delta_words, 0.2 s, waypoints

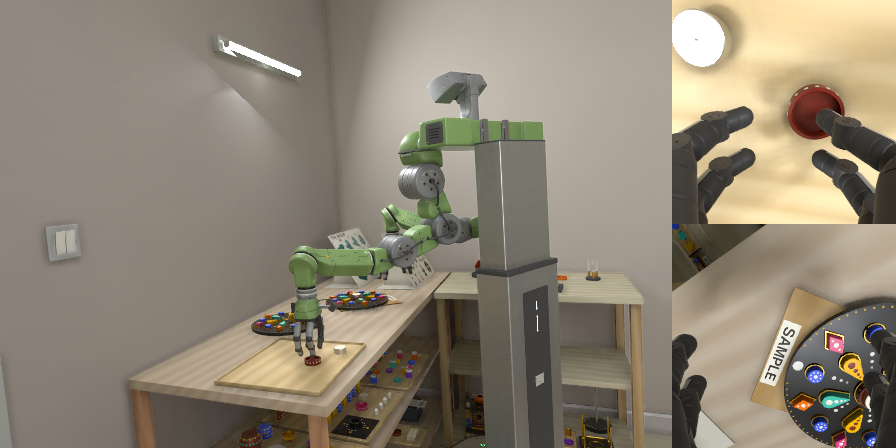R 225 378 1965, 0 100 0, -80 0 -60, 126, tips 18 -74 147, 18 74 147, -18 74 147, -18 -74 147. L -109 455 1328, -1 100 1, -28 1 -96, 47, tips 18 31 147, 18 -31 147, -18 -31 147, -18 32 147. Base. Camera 497, -1 7 100, 100 7 0

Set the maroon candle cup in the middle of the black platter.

R right 0 L right 5 down 3 near 28 tipnear 1 ccw 2t500500500i500500500m500500500r500500500 B500500500
